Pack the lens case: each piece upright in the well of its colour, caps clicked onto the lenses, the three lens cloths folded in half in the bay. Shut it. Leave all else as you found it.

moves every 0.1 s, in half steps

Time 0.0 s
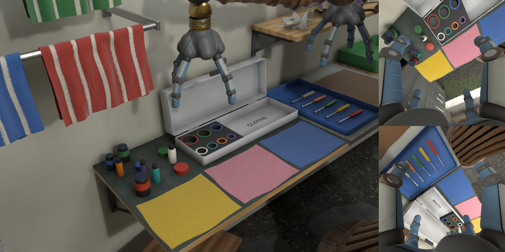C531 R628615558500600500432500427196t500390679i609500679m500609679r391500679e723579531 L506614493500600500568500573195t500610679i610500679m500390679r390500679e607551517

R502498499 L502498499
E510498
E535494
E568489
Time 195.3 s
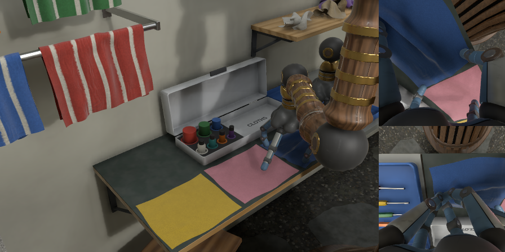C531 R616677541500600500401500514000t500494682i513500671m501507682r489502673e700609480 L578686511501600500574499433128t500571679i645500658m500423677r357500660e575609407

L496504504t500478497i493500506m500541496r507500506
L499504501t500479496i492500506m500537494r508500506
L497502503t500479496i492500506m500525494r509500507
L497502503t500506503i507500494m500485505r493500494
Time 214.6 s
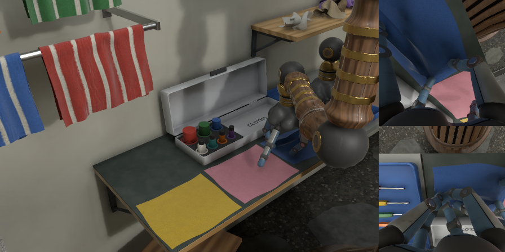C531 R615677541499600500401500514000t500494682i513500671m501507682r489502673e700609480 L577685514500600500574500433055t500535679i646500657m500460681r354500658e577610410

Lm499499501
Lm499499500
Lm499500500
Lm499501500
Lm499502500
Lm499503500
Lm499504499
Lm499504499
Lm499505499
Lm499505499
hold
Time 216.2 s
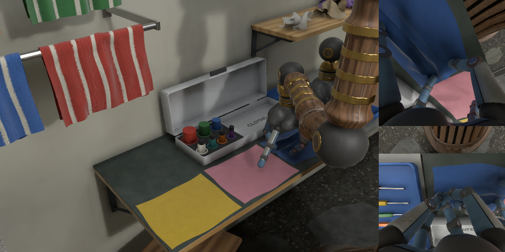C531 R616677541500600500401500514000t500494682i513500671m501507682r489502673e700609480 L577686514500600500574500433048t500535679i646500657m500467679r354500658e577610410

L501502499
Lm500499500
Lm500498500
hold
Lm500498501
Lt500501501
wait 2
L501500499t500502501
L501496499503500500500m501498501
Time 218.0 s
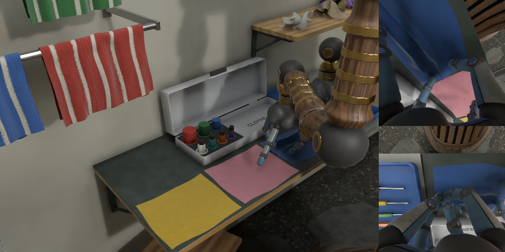C531 R615677541500600500401500514000t500494682i513500671m501507682r489502673e700609480 L576684515500600501574501433049t500535679i646500657m500465679r354500658e577610410

L499500501
L499500501
hold
hold
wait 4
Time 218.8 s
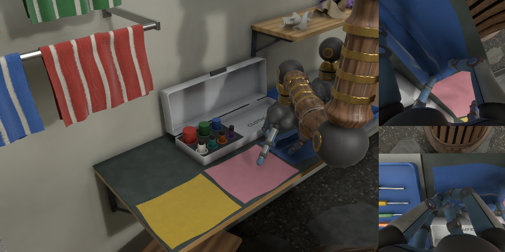C531 R616677541500600500401500514000t500494682i513500671m501507682r489502673e700609480 L576684515500600501574501433049t500535679i646500657m500466679r354500658e577610411

L501490499
L503482497500502500500
L506484497500514500500
L507490496500524500500
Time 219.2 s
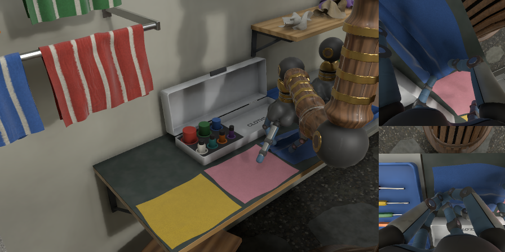C531 R615677541500600500401500514000t500494682i513500671m501507682r489502673e700609480 L576682515500600501571501430049t500535679i646500657m500466679r354500658e577610411

L507494496500530500500
L509494495500532500500
L509494495500532500500
L506494495500530500500
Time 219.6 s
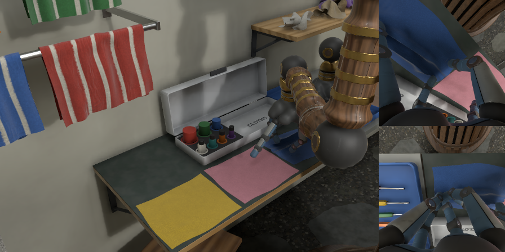C531 R615677541500600500401500514000t500494682i513500671m501507682r489502673e700609480 L578680514500600501553501415049t500535679i646500657m500466679r354500658e576610410

L504496496500518500500
hold
hold
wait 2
Lt500505502i498500502m500495502r502500502
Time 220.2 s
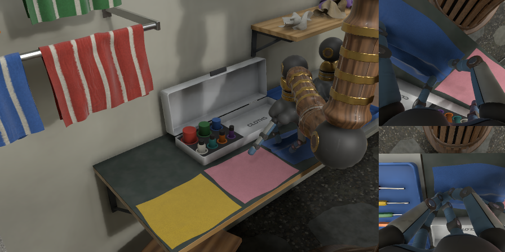C531 R616677541499600500401500514000t500494682i513500671m501507682r489502673e700609480 L578680514500600501546501411049t500535679i646500658m500466679r354500658e576610410

Lt500523507i489500509m500476506r511500509
Lt500551507i476500516m500451505r521500515
Lt500560500i469500518m500440500r529500517
Lt500547494i474500513m500447494r525500513
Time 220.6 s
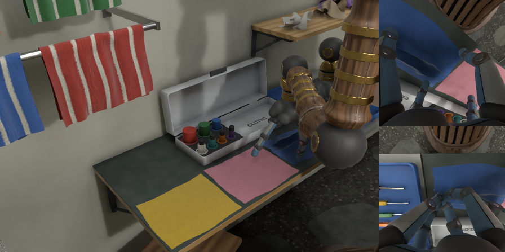C531 R615677541500600500401500514000t500494682i513500671m501507682r489502673e700609480 L578680514500600501546501411139t500582686i625500672m500423686r373500672e576610410

Lt500528493r517500507
Lt500513496
Lt500507498
hold
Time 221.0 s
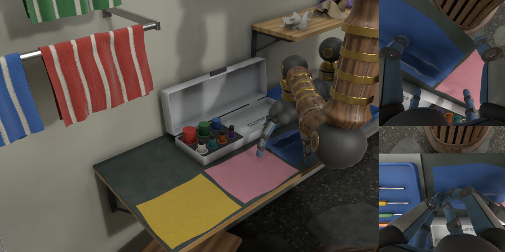C531 R615677541500600500401500514000t500494682i513500671m501507682r489502673e700609480 L578680514500600501546501411195t500610679i610500679m500391679r390500679e576610410

Lt500499499i499500500r501500500
L500498500500502500500t500487500i493500500m500505500r506500500
L501500501500506500500t500487500i488500500m500511500r512500500
L501500501500508500500t500489500i488500500m500511500r512500500
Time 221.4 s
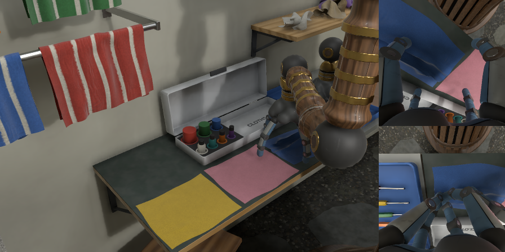C531 R615677541500600500401500514000t500494682i513500671m501507682r489502673e700609480 L578680514500600501545500410189t500603679i605500679m500394679r394500679e576610410

L501500501500508500500t500493500i488500500m500510499r511500500
L500500503500506500500t500495500i488500500m500510499r511500500
L500498503500506500500t500496500i488500500m500511500r511500500
L500498500500508500500t500495500i488500500m500512500r511500500
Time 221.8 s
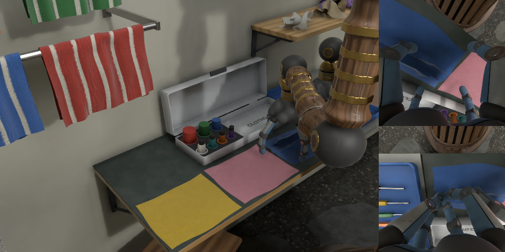C531 R615677541500600500401500514000t500494682i513500671m501507682r489502673e700609480 L578680515500600500539500408163t500593679i588500679m500410679r411500679e576610411

L500500500500508500500t500493500i488500500m500512500r512500500
L501500501500506500500t500492500i488500500m500512500r512500500
L501500501500506500500t500491500i488500500m500512500r512500500
L499500501500508500500t500491500i488500500m500512500r512500500
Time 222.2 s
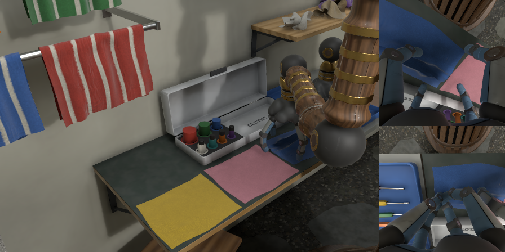C531 R615677541500600500401500514000t500494682i513500671m501507682r489502673e700609480 L578680515500600500534500406142t500585679i575500679m500423679r424500679e576610411

L499500501500508500500t500491500i488500500m500512500r512500500
L501500501500506500500t500491500i488500500m500512500r512500500
L501500501500506500500t500491500i488500500m500512500r512500500
L501500501501508501500t500489500i488500500m500512500r512500500
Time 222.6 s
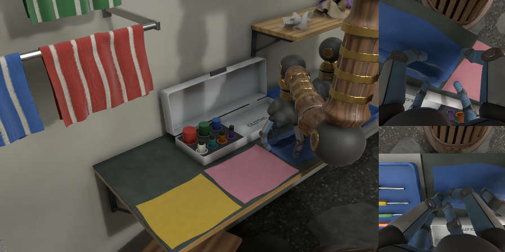C531 R615677541500600500401500514000t500494682i513500671m501507682r489502673e700609480 L578681516501600500528500404113t500572679i559500679m500439679r439500679e577610412

L501498501501508501500t500488500i488500500m500512500r512500500
L501498501500508500500t500488500i488500500m500512500r512500500
L500500500500506500500t500488500i488500500m500512500r512500500
L500500500500506500500t500488500i489500500m500512500r512500500
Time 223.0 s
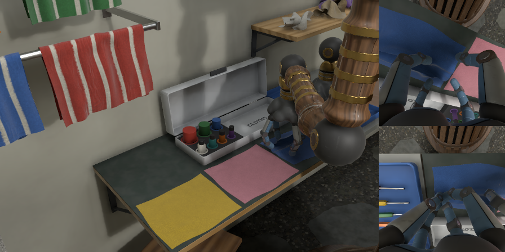C531 R616677541500600500401500514000t500494682i513500671m501507682r489502673e700609480 L578681517500600500523500403084t500557679i545500679m500453679r453500679e577610412

L500500503500508500500t500488500i494500500m500505500r506500500
L500500503500508500500t500488500i496500500m500505500r505500500
L501498501500506500500m500501500r501500500
L501498501500506500500t500495498i490500497m500511497r511500497
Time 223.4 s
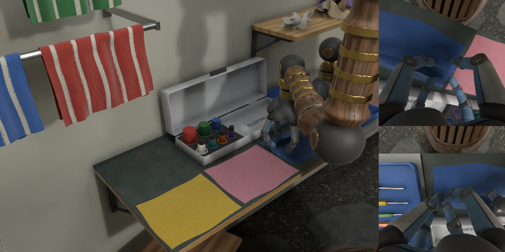C531 R615677541500600500401500514000t500494682i513500671m501507682r489502673e700609480 L578681517500600500517500402063t500542679i538500679m500460679r461500679e577610413

L501500501500508500500t500498500i499500500m500502500r501500500
L500500500500508500500t500496499i496500498m500504498r505500498
L499500501500506500500t500490497i489500495m500510495r511500495
L500500503500506500500t500498501i503500501m500498501r497500501
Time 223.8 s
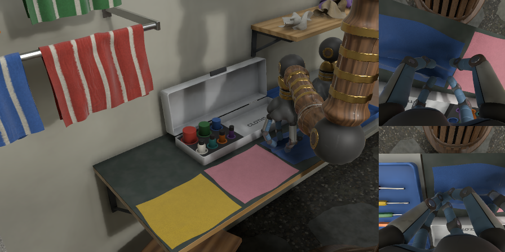C531 R616677541500600500401500514000t500494682i513500671m501507682r489502673e700609480 L577681518500600500512500401054t500539678i534500678m500465677r466500678e577610414

L501500501500508500500t500498499i498500499m500504499r503500499
L501498501501508501500t500504502i509500503m500492503r491500503
L501498501501506501500t500502501m500495502
L500500500500506500500
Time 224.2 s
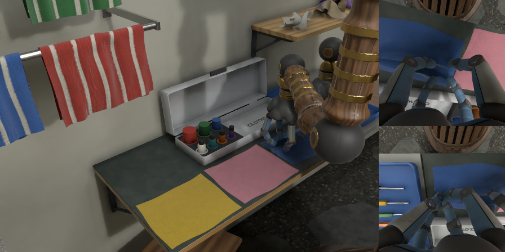C531 R616677541500600500401500514000t500494682i513500671m501507682r489502673e700609480 L577681519500600500506500400053t500537678i535500678m500464678r465500678e577610414

L499500501500508500500
L500500503500508500500
L501500501500506500500
L501500501500506500500e493500504
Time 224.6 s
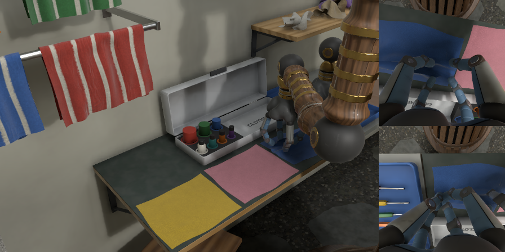C531 R616677541500600500401500514000t500494682i513500671m501507682r489502673e700609480 L577681519500600500501500400056t500538679i537500678m500463679r462500678e577610415

L500500500500508500500
L500500500500508500500
L499498501500506500500
L500498503500506500500
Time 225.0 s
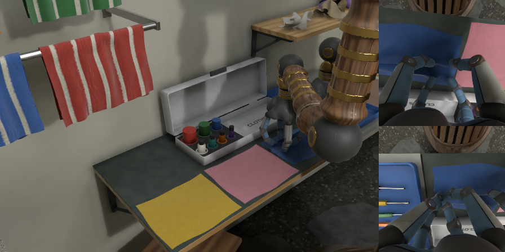C531 R615677541500600500401500514000t500494682i513500671m501507682r489502673e700609480 L577681520500600500495500400056t500538679i537500678m500463679r462500678e576610416

L501500501500508500500
L501500501501508501500
L501500501501506501500
L500500500500506500500
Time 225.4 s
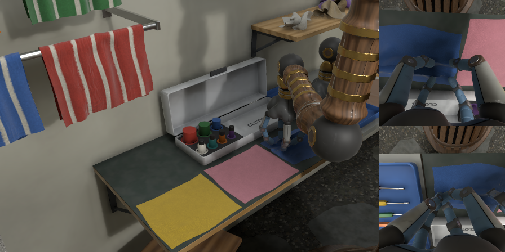C531 R616677541500600500401500514000t500494682i513500671m501507682r489502673e700609480 L577681521500600500490500401056t500538679i537500678m500463679r462500678e577611416

L499498501500508500500
L501498501500506500500
hold
L501500499
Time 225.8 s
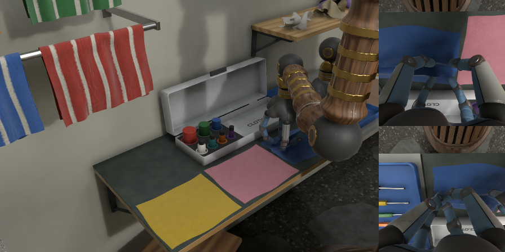C531 R616677541500600500401500514000t500494682i513500671m501507682r489502673e700609480 L577682521500600500486500401056t500538679i537500678m500463679r462500678e577611417

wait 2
L501500499
L501504499
L500508497
L500508497
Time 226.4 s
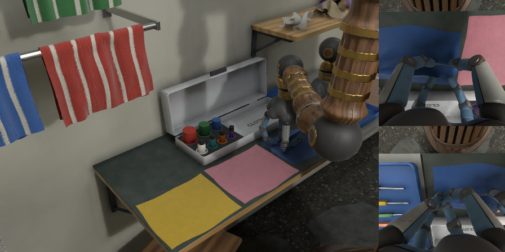C531 R616677541500600500401500514000t500494682i513500671m501507682r489502673e700609480 L577683521500600500486500401056t500538679i537500678m500463679r462500678e577611417

L500506497
L501506499
L501508499
L500508500
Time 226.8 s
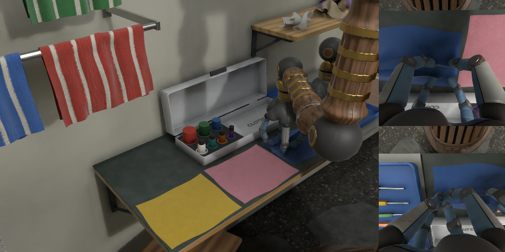C531 R616677541500600500401500514000t500494682i513500671m501507682r489502673e700609480 L577684521500600500486500401055t500538679i537500678m500463679r462500678e577611417

L500506497
hold
hold
hold
L500500500
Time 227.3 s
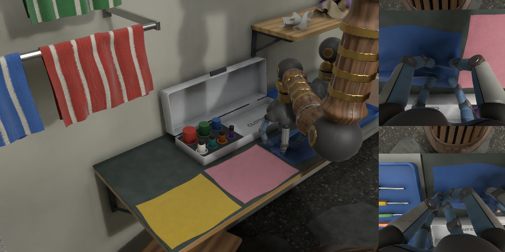C531 R615677541500600500401500514000t500494682i513500671m501507682r489502673e700609480 L577685521500600500486500401056t500538679i537500678m500462679r462500678e577611417

L500502500
L501504499501498501500
hold
L500502497500500500500
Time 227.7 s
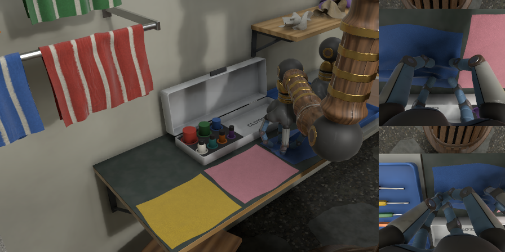C531 R616677541500600500401500514000t500494682i513500671m501507682r489502673e700609480 L577686521499600500487500401056t500538679i537500678m500462679r462500678e577611417

L501504499r500500501
hold
hold
L500506497r499500501
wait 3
L501504499t500496500i497500501m500504500r503500501
L501504499500500497500t500491500i492500500m500509500r509500500
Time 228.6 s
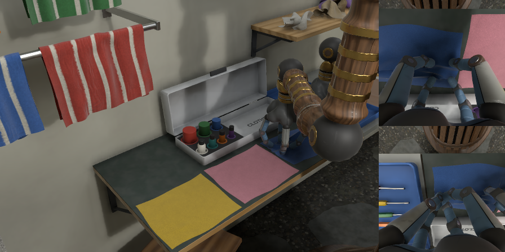C531 R616677541500600500401500514000t500494682i513500671m501507682r489502673e700609480 L577685521499600500487500401055t500538679i537500679m500463679r463500679e577611417

Lt500488500i489500500m500512500r512500500
Lt500488500i488500500m500512500r499500500
Lt500494497i490500496m500510496r509501496
Lt500487493i480500490m500522489r522500490
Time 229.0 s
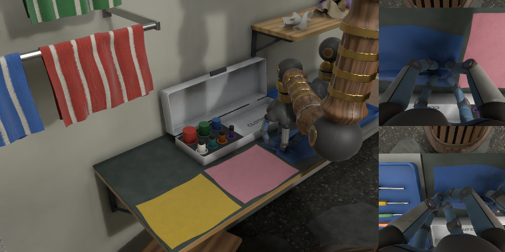C531 R616677541499600500401500514000t500494682i513500671m501507682r489502673e700609480 L577685522500600501487501401032t500524679i525500679m499473679r469500678e577611417

L499506493t500482489i473500483m501530482r533500484
Lt500484492i478500487m500524486r525500487
L500500497t500492496i486499492m500514492r514500492
Lr514500492
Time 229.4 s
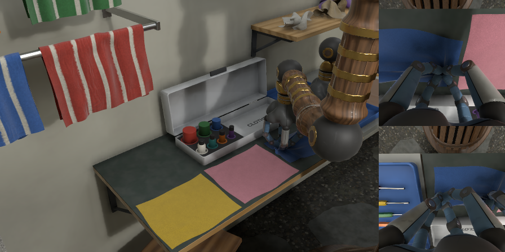C531 R615677541499600500401499514000t500494682i513500671m500507682r489502673e700609480 L577686521500600500486500401006t500514672i512501671m500488672r486500672e577611417

Lt500493496i487499493
Lm500513492r514500492
Lt500494497i489499494m500512493r513500493
Lt500495497m500511494r511500494
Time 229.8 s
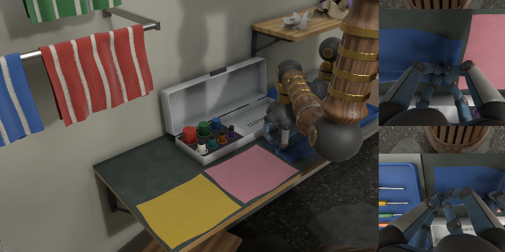C531 R616677541499600500401499514000t500494682i513500671m500507682r489502673e700609480 L577686521500600500486500401006t500514673i512502672m500488672r486500672e577611417

Lt500495498i490498495
Lt500492496i486498492m500514492r515500492
L500500497500502500500t500491495i485498491m500515491r516499491
L499498499m500516490r517500490
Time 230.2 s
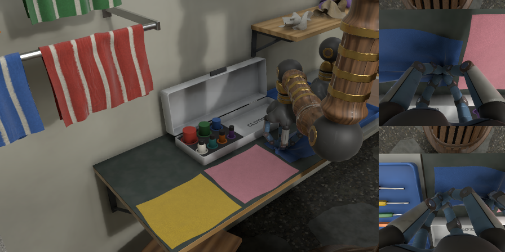C531 R616677541499600500401499514000t500494682i513500671m500507682r489502673e700609480 L577686521500600500486500401006t500513674i512502673m500488673r486500673e577611417

L500496500499500501500t500490494i484498490
L501494499m500517489
L501492499500500500500
L500492497r518500489
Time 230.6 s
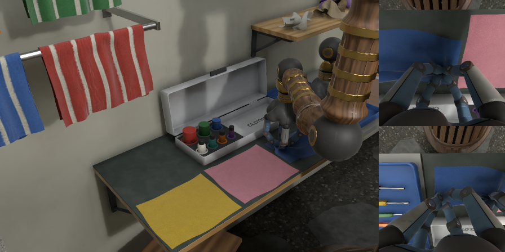C531 R615677541499600500401499514000t500494682i513500671m500507682r489502673e700609480 L577685521500600500486500401005t500513674i512502673m500488673r486500673e577611417

L500492497
L501492499
L501490499
L502486496
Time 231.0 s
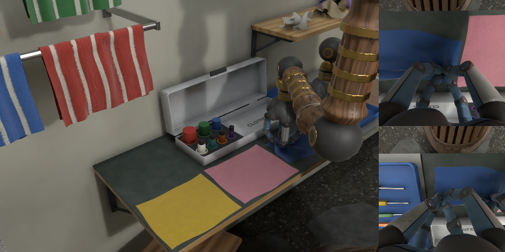C531 R615677541499600500401499514000t500494682i513500671m500507682r489502673e700609480 L577683521500600500486500401005t500513674i512502673m500488673r486500673e577611417

L502486496
L502486496
L502486496
L502490496i484498490
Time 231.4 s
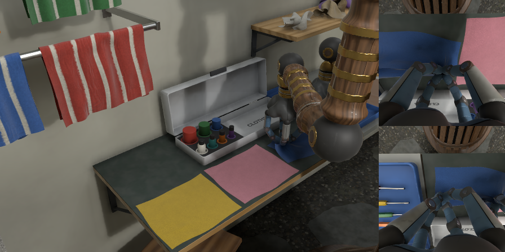C531 R615677541499600500401499514000t500494682i513500671m500507682r489502673e700609480 L577680520500600500486500401005t500513674i512502673m500488673r486500673e577611416

hold
L500498497
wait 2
R501498499 L501498499
R499490501 L501488499
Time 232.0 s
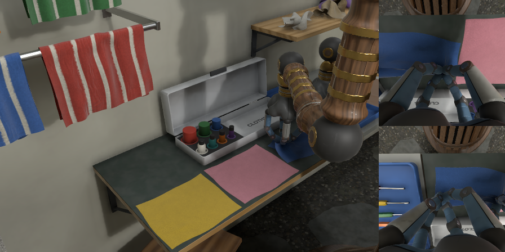C531 R616676541500600500401500514000t500494682i513500671m500507682r489502673e700609480 L577679520500600500486500401005t500513674i511502673m500488673r486500673e577611416

R496480504 L499478499
R491478505 L496474498
R491478505 L497474497
R493478504 L499474499
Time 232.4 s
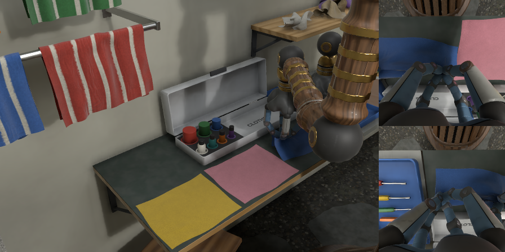C531 R614672543499600500401499514000t500494682i513500671m500507682r489502673e698609482 L577674520500600500486500401005t500513674i511502673m500488673r486500673e577611416

R494478505 L499472499
R494478505 L499472499
R493478507 L499474499
R491478505 L499474499
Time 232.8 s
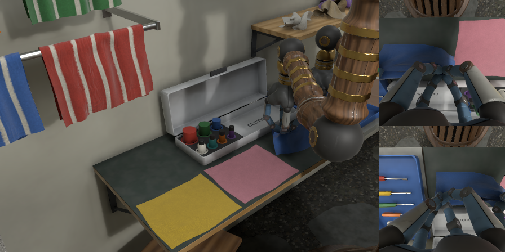C531 R612667544499600500401499514000t500494682i513500671m500507682r489502673e696610483 L576668520500600500486500401005t500513674i511502673m500488673r486500673e577611416

R493478504 L499474499
R494478505501500499500 L497474497
R494478505 L497476497
L499484499
